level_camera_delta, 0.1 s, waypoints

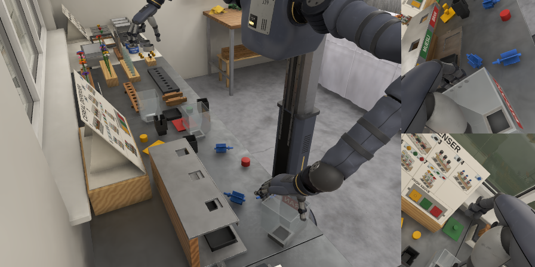R -237 377 1240, 0 100 0, -89 0 -46, 86, tips 15 -4 124, 24 94 126, 6 99 125, -10 40 66, -21 39 60. L 209 676 628, 3 100 6, 68 3 -74, 96, tips 5 21 117, 21 -94 124, 3 -95 126, -13 -95 121, -28 -114 95. Base. Camera 819, -3 56 83, 100 5 0

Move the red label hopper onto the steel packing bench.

R512597551500500500465t500520500i500483500m500481500r500500500l500500500 L500499501500500500500t501507496i500489498m500488498r500488498l499493493 B500500500
